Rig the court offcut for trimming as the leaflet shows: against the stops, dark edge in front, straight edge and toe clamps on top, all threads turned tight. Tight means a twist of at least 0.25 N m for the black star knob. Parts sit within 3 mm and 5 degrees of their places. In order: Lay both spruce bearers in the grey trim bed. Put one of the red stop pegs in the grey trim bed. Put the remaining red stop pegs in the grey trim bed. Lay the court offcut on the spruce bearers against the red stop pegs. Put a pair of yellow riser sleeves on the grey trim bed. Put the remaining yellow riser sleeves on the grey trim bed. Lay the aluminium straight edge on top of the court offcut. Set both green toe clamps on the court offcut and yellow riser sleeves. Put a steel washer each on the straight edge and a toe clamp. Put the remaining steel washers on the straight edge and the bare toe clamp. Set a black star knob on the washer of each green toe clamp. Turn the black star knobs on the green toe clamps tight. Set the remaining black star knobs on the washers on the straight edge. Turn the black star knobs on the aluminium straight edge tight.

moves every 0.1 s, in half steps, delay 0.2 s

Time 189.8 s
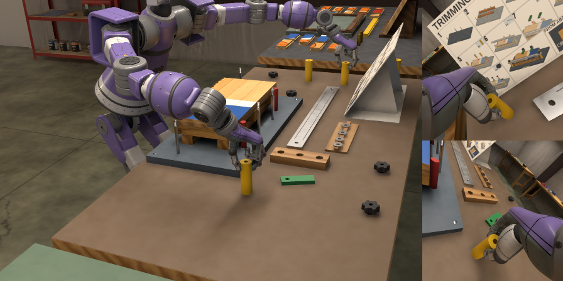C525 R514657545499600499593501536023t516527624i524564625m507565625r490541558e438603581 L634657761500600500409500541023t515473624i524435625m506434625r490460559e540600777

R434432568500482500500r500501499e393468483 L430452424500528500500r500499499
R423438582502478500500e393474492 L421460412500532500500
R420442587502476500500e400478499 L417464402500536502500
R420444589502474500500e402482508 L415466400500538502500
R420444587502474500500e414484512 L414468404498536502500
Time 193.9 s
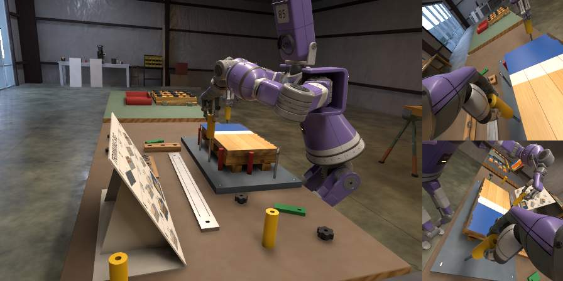C517 R527562630499600501503501400023t516527624i524564625m507565625r490542556e582525695 L504562532501600501552500415023t515473624i524435625m506434625r490457555e562530456

R503578500 L500578500e506522498
R500572500 L500574500e503518500
R502562499 L500562500
R502546499 L501544502
R502530499t503517495r500501500 L500530500
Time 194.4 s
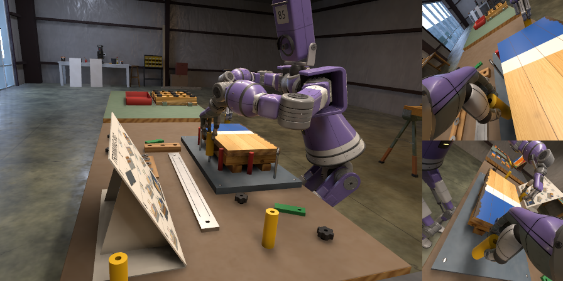C517 R527581630499600501503501400023t515527624i524564625m507565625r490542556e583529695 L504581533501600501552500415023t515473624i524435625m506434625r490457555e563536455

R502520499 L500520500
R500510500 L500510500
hold
hold
Rt502513497i499494498m499494498 Lt500488497i499506498m500506498
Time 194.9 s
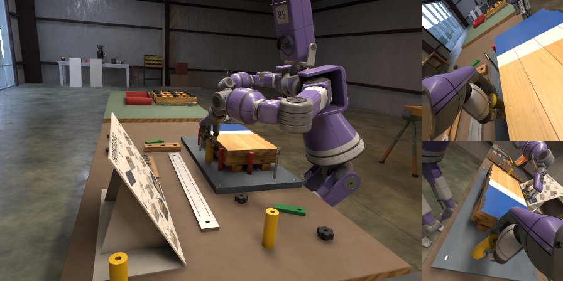C517 R527587630499600501503501400023t516527624i524564625m507565625r490543556e583530695 L504587533501600501552500415023t515473624i524435625m506434625r490457555e564538455

Rt501504499i500498499m500498499 Lt500496499i500502499m500502499
Rt500499500i500501500m500501500 Lt500501500i500499500m500499500
Rt500499500i500501500 Lt500501500i500499500m500499500
Rt500498500i500502500m500502500 L500500500t500502500i500498500m500498500
Rt500498500i500503500m500503500 Lt500502500i500497500m500498500
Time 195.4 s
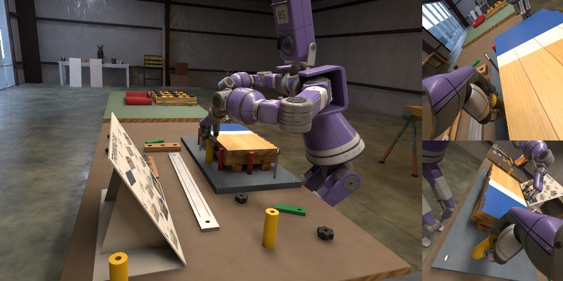C517 R527587630499600501503501400026t516525624i524565625m507566625r490543556e583530695 L504587533501600501552500415026t515475624i524434625m506433625r490457555e564538455

Rt500495500i500507500m500506500r500499501 Lt500506500i500493500m500494500r500501502
Rt500493500i500509500m500508500r500498505 Lt500506500i500492500m500493500r500501505
Rt500495500r500497507 Lr500501505
Ri499504500r500498507 Lr500501505
Rr500499505 Lr500501505
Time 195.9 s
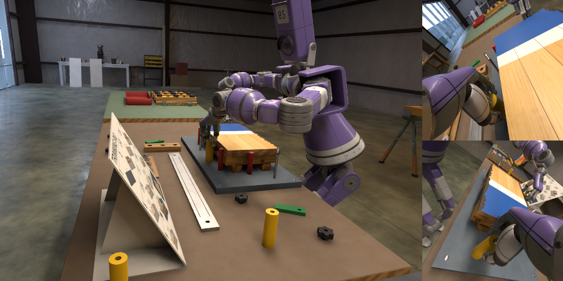C517 R527587630499600501503501400040t515519624i524573625m507574625r490542559e583530695 L504587533501600501552500415039t514481624i524426625m506426625r490458559e564538455

Li500499500r500501505
hold
Rr500500501 Lr500501502
hold
hold
R500480500 L500478500
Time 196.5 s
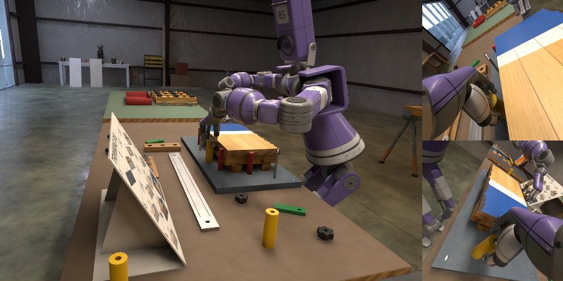C517 R527587630499600501503501400043t515518624i523576625m507576625r490540566e583530695 L504587533501600501552500415043t514482624i524424625m506425625r490460566e564538455

R500454500 L500454500
R502428499 L500428500
R502416499 L500416500
R500428500 L500424500
R498446501 L500444500499500498500
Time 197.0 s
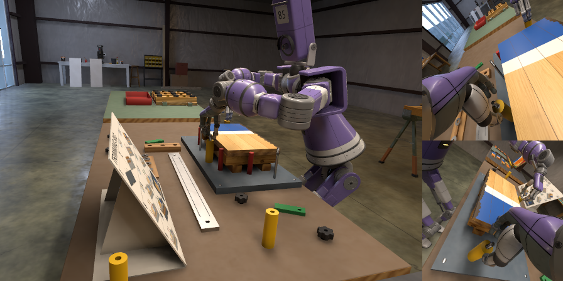C517 R527576630499600501503501400043t515517624i523576625m507576625r490540566e583529695 L504576533501600501552501415043t514482624i524424625m506425625r490460566e563536455

R500472500 L500472500
R500490500
L500500500
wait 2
B500502500
B499505500
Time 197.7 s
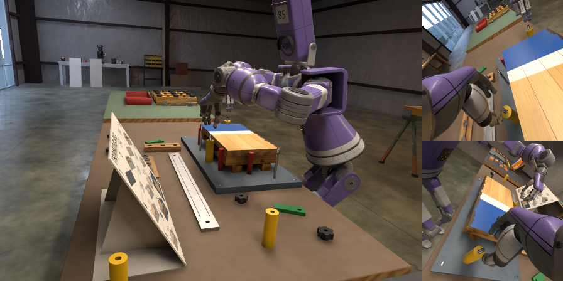C517 R527566630499600501503501400043t515517624i523576625m507576625r490540566e583527695 L504566533501600500552500415043t514482624i524424625m506425625r490460566e562532456

B499509500
B498512500
B498516500
B497520500
B497523500
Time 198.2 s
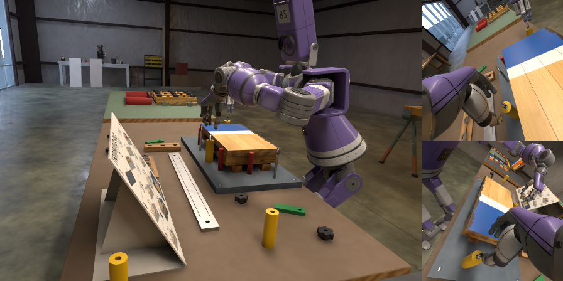C517 R528567626499600501503501400043t515517624i523576625m507576625r490540566e583527692 L505566529501600500552500415043t514482624i524424625m506425625r490460566e562532452

B497526500
B497529500
B496531499
B496534499
B495535500
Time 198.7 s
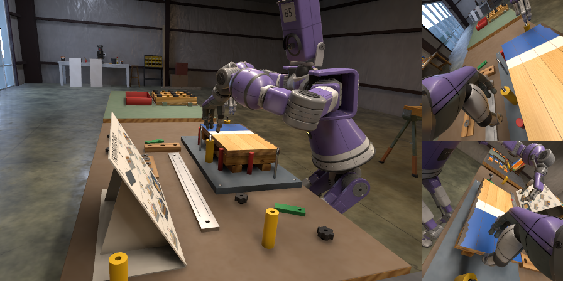C517 R530567613499600501503501400043t515517624i523576625m507576625r490540566e585527680 L507566516501600500552500415043t514482624i524424625m506425625r490460566e564532440

B495538500
B495539500
B495539500
L500500500 B495539500
B495540500
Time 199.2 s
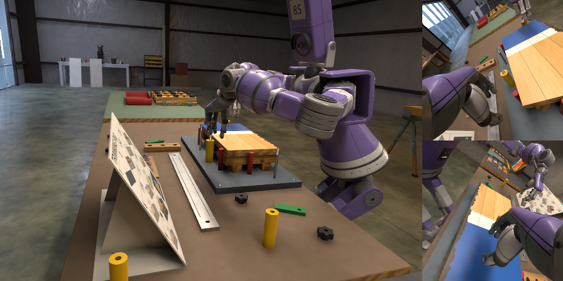C517 R533566593499600501503501400043t515517624i523576625m507576625r490540566e588527661 L510566496501600500552500415043t514482624i524424625m506425625r490460566e567532421

B495540500
B495540500
B495538499
B495538499
B496535500
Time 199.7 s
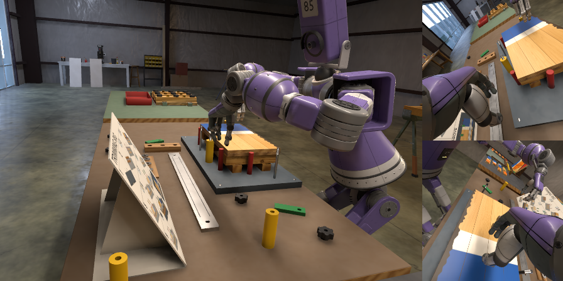C517 R536566573499600501503501400043t515517624i523576625m507576625r490540566e591527640 L513566475501600501552500415043t514482624i524424625m506425625r490460566e570532400

B496533500
B496531500
B496529500
B497527500
B497523500
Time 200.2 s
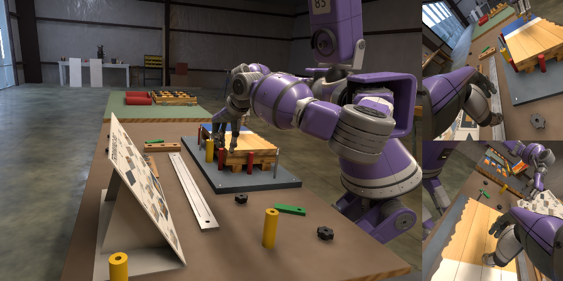C517 R539567555499600501503501400043t515517624i523576625m507576625r490540566e595527622 L516566458501600501552500415043t514482624i524424625m506425625r490460566e573532382

B498520500
B498517500
B498514500
B498510500
B499506500
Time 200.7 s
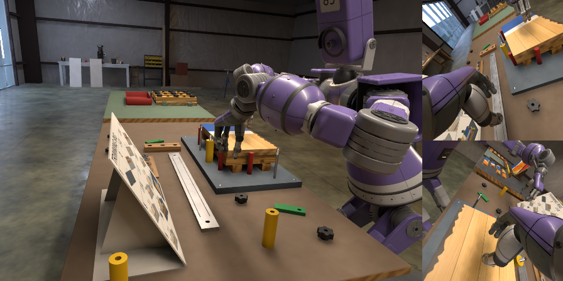C517 R541566544499600501503501400043t515517624i523576625m507576625r490540566e596527610 L518566447501600501552500415043t514482624i524424625m506425625r490460566e575532370

hold
hold
hold
hold
R501500494 L499498496500498500500m500499500
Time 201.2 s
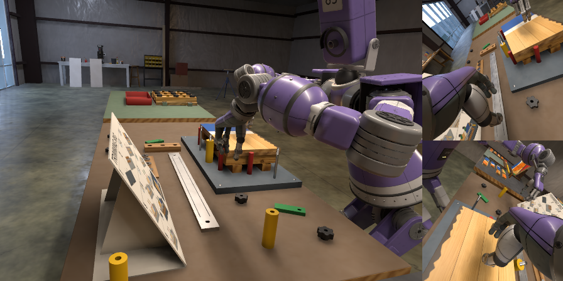C517 R541567542499600501503501400043t515517624i523576625m507576625r490540566e597527607 L518566445501600500552500415043t514482624i524424625m506425625r490460566e575532367

R500502477 L487492482500490500500
R501504452i500501500m500501500 L471484462500480500500t501501500i500499500m500499500
R502506419 L455474436500466500500
R500510393t500499500 L442464416500456500500t500502500i500499500m500499500
R500510380 L435460406500450500500
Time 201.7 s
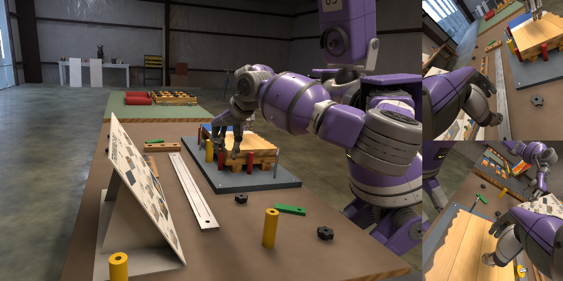C517 R541567535499600501503501400044t515517624i523576625m507576625r490540566e594528606 L514564439501600501560500420044t515482624i524424625m506424625r490460566e576531367

R502510379i500501500m500501500e408498457 L434460405498450501500i500499500m500498500
R502510376 L432458403498448501500
R500510377t500499500i500501500m500501500 L435458404498448501500t500501500i500498500
R501512374 L436460401498448501500
R501510374t500498500i500501500m500501500e404498409 L437458400498448501500t500502500m500499500
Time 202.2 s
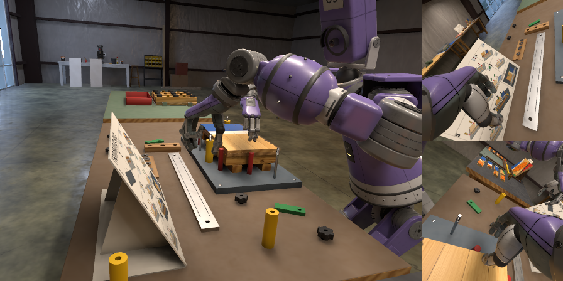C517 R542570504500600502503502400046t515517624i523577625m507577625r490540566e571528596 L497553414501600501589500455047t515484624i524423625m506422625r490460566e579527365

R501510374e413494400 L439458398498446501500e477478512
R502510376i500502500m500501500e424496395 L440458400498448501500i500499500m500498500e470472517
R500510377i500501500e434498389 L438454401497448502500
R500512377497500500500t500499500i500501500m500501500e445500384 L440464403497448500500t500501500i500498500
R499510376e456502381 L442484403497448500500
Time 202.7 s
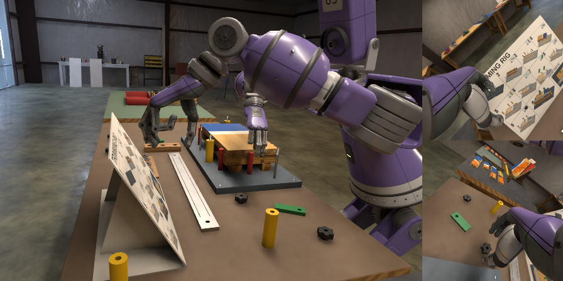C517 R543573471500600502503502400049t515515624i523579625m507579625r490540566e547528571 L481542388500600502600499501050t515486624i524421625m506420625r490460566e573522369

R499510376t500499500i500501500m500501500e466502378 L447514410497452502500
R498512374t500499500e476504375 L458560431497464502500
R498512374t500499500i500501500m500501500e487504380 L472600453498476501500t500501500m500499500
R499512376t500499500i500501500e498506377 L482620469498484501500
R499512378t500499500i500501500m500501500e508506384 L484620472498486501500
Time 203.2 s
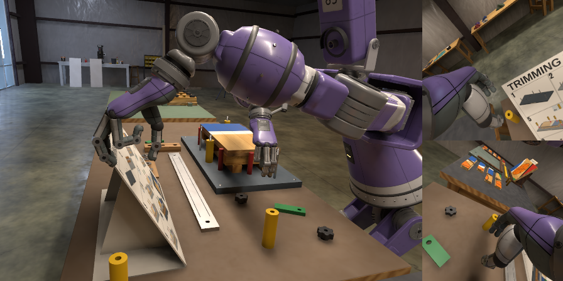C517 R543575438501600501503501400051t515514624i523580625m507580625r490540566e536529539 L469547366500600501592499540052t515486624i524419625m506419625r490460566e563519377

R498512381t500499500i500501500e516508385 L484618472497486500500
R498514394e523510398 L484608475498486501500
R498524431498502501500 L491586484498490501500
R496528465 L495556494
R496520491 L499530498
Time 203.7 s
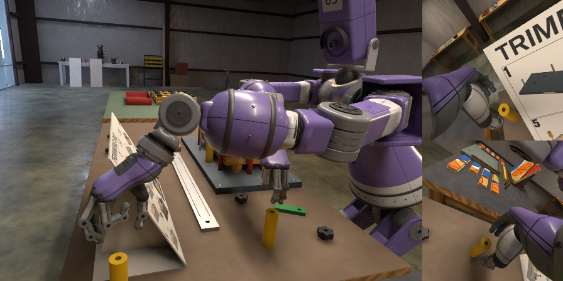C517 R544579408501600501504501400053t515513624i524581625m507581625r490540566e538530508 L465577359500600500586500551053t515487624i524419625m506419625r490460566e561531379

R497508500 L500510500500500500500
hold
hold
hold
hold
R500516500 L500516500
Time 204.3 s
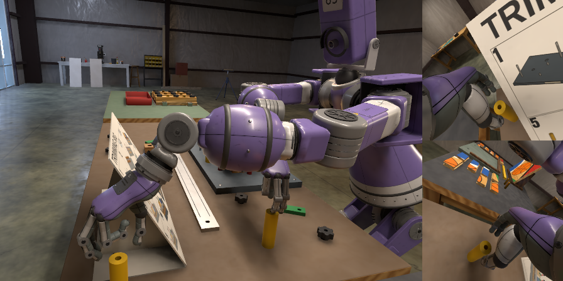C517 R544582406500600500503500400053t515513624i524581625m507581625r490540566e540533504 L464582358500600500585500552053t515487624i524419625m506419625r490460566e560534380

R500530500t500502500i500498500m500498500 L501530502t500498500i500502500m500502500
R499538498t500505500 L501540502t501495500
R499534498t500503500 L500534500500498500500t500497500
R500532500t500503500i500499500m500499500 L500532500t500498500m500501500
R501528502t500508499i500495500m500495499r500500498 L500528500t500493500i499505500m500505499r500500498
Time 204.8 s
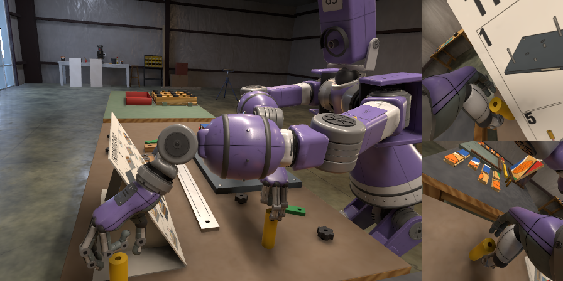C517 R543588406500600500503500400049t515515624i523579625m507579625r490540566e540536504 L465588358500600500585500552049t515484624i524421625m506420625r490460566e560536380

R500518500t500501500i500499500m500499500r500501500 L500516500t500499500i500501500m500501500r500499500
Rt500507499i500496499m500496499r500500499 L500506500t501493500i499504500m500504500r500500499
Rt500496501i500501500m500501501r500500501 Lt500503500i500499500m500500501r500500501
Rt500500501i500498500m500498500 Lt500499500i500502500m500502500
Rt500505501i500493501m500493501 Lt500495500i500507500m500507500
Rt500512500i500489500m500488500 Lt500489500i500511500m500512500
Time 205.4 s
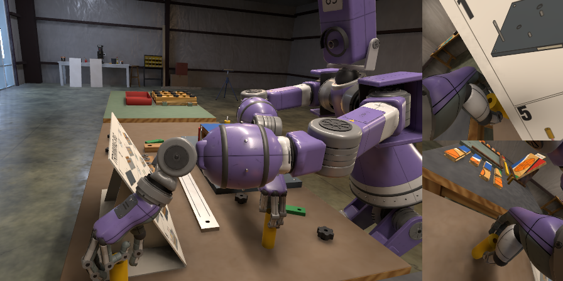C517 R543593406500600500503500400039t515521624i523575625m507575625r490540565e541539504 L465593358500600500585500553040t515479624i523424625m506424625r490460565e560539381

Rt500511500i500488500m500488500 Lt500489500i500511500m500512500
Rt500504499i500498499m500499499 Lt500499500i500501500m500501500
Rt501509497i500498499m499498498r500500498 Lt501494498i500501499m500501498r500500499
Rt501515495i499496498m499496497r500500497 Lt501487496i499504498m500504497r500500497
Rt501515496i499493499m499494498 Lt501484495i499507498m500507497
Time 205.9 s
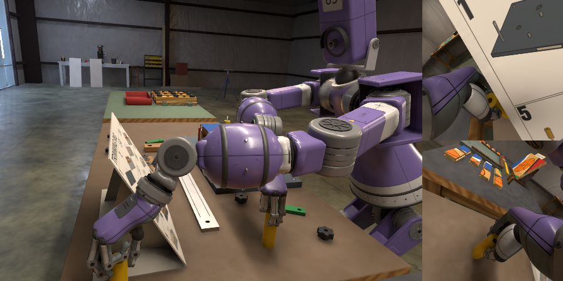C517 R543593406500600500503500400026t515526625i524567626m507566626r490540566e541539504 L465593358500600500585500553026t515474625i524433626m506434626r490460566e560539381

Ri499491498m500493498r500500497 Lt501487496r500500497
Rr500500497 Lt501487497i499509498m500508498r500500497
Rt501514496m500492498
Rt501515496r500500497 Lm500507498r500500497
Ri498491498
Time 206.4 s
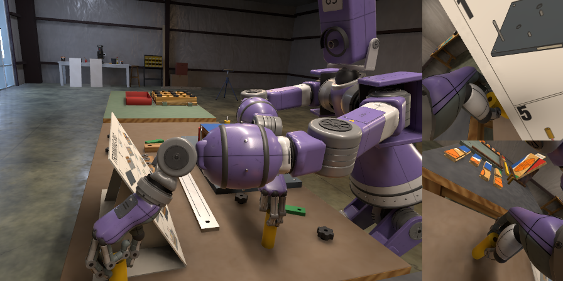C517 R543593406500600500503500400023t515529624i524568625m506567625r490540561e541539504 L465593358500600500585500553023t515471623i524432625m506433625r490460562e560539381

R501496502t501516495r500501497 L501494502t501485496r500499497
R498478504 L501472502
R491458512498506501500 L501444502500502500500
R472448539498522501500r500501499 L500412507500504500500i499507498r500499498
R450452570500538500500 L502384513500506500500e504448489
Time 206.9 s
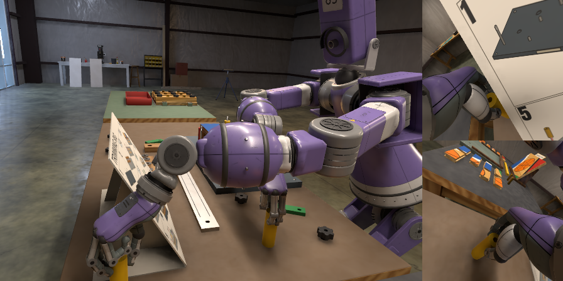C517 R543591406500600500503500400023t515529624i523567625m506566625r490541557e540538504 L465591358500600500585500553023t515472624i524433625m506434625r490459558e560538380

R434462592500550500500 L503372518500508500500e501444494
R429468598500554500500r500501499 L504372519500508500500e498444501
R425472604500558500500 L504368519500508500500e494442509
R428472607502558499500 L504368519500508500500e486440518
R434474609502556499500 L504372519500508500500e482436529
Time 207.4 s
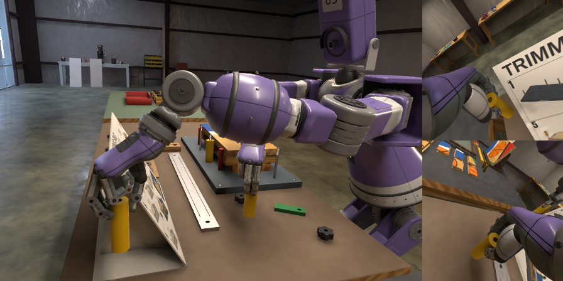C517 R530580424499600500469499405023t515529624i523568626m506566625r490542556e536530523 L465562361500600500588500548023t515472624i524433625m506434625r490458556e561526378

R438472614500556500500 L506368521500510500500
R445476616500554500500 L510382533499516498500
R448476614500552500500 L514402549499522498500
R451476614502552499500 L525448576500534500500
R453476610502550499500e523480568 L534494599500544500500
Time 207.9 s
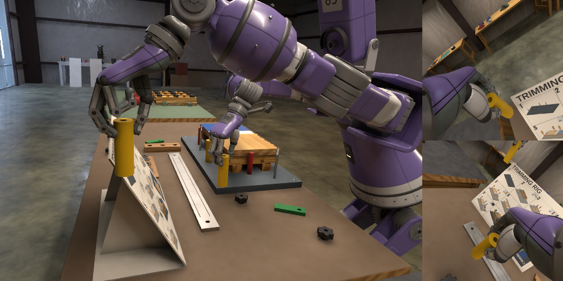C517 R513573453500600499426499432023t515529624i523568626m506566625r490543556e537526546 L467529367500600500592500540023t515472624i524433625m506434625r490458556e558510385

R457478610502548499500 L543520610502550499500
R462476616502550499500 L546524618502552499500
R468476624502552499500 L548526621502554499500e522526473
R472476623501552502500 L550524620502554499500
R476474625501554502500e536482555 L559526618502554499500
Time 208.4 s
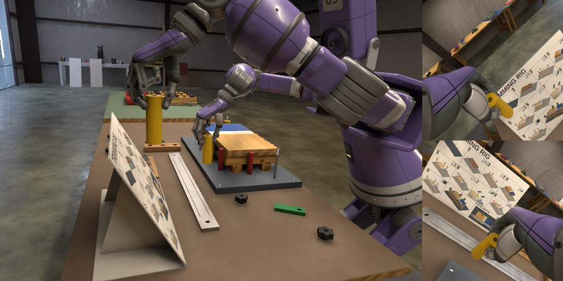C517 R501567483500600499404500473023t515529624i523568626m506566625r490543556e543522564 L476525393500600499600500501023t515472624i524433625m506434625r490458556e563513378

R478476624502552499500e538484554 L562524616502552499500
R479474626502552499500e538488547 L567524612503552498500e502516499
R482474629502554499500e538492544 L571524614503554498500e497514500
R488472627501554502500e536488541 L573520610502552499500e494508505
R496478625502556499500 L573526608500552497500
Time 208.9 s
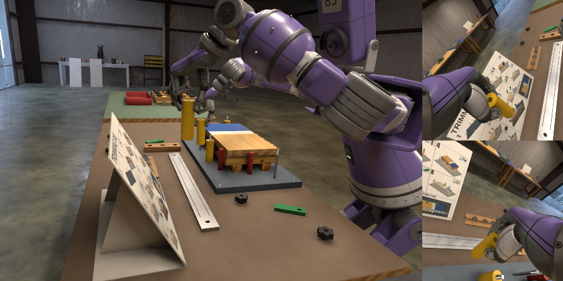C517 R494561516500600500402500521023t515529624i523568626m506566625r490543556e553519579 L491531424500600499589500455023t515472624i524433625m506434625r490458556e565518375

R502472629502558499500 L578526607502552499500
R504472625500556500500 L581524602503552498500
R505474624501556502500e531492524 L590524600503554498500
R506478615503554500500e528490521 L592524596500556497500
R505496584502538499500 L594526595500556497500
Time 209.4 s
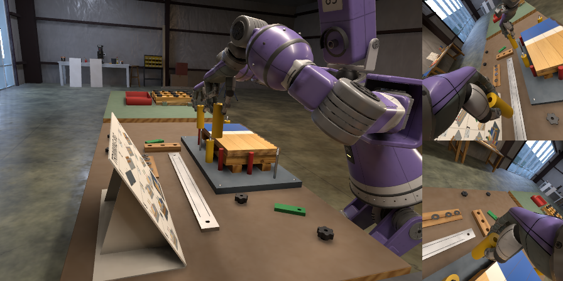C517 R493554550500600499425501566023t515529624i523568626m506566625r490543556e563518589 L510536451499600499559500419023t515472624i524433625m506434625r490458556e562522378

R501518542502518499500 L591522592502554499500e468506537
R499520516503508500500t501515496i499490497 L597524590502556499500
R500508503501502502500 L600524583502556499500
L606526578500560497500
L605524574500560497500t502485496m500506498r500499500
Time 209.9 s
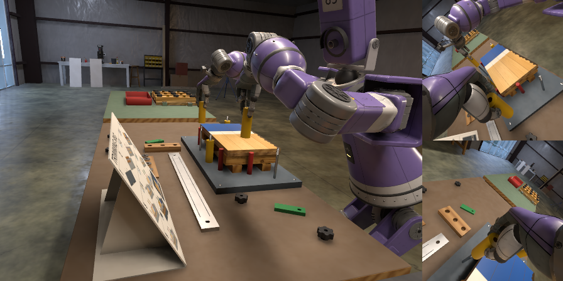C517 R494554569500600500447500585023t515529624i523568625m506566625r490543556e567518592 L534542476499600499513499401023t515472624i524433625m506434625r490458556e554524387

L606526571500560497500
L596526565502554499500e466510581
L570532547502538499500
L539536526502520499500
L512526506502508499500
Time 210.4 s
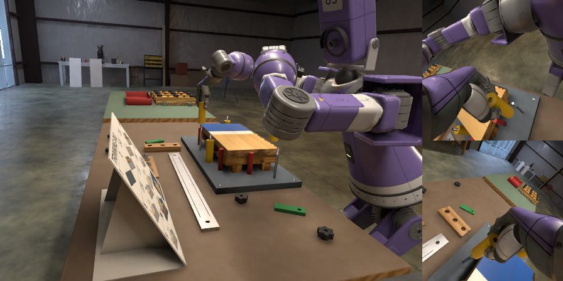C517 R494554569500600500447500585023t515528624i524567625m506566625r490543556e567518593 L561549495500600499461499408023t516472624i524433625m506434625r490457556e543528406

L501510502500502500500
hold
hold
hold
R499502498 L496502498
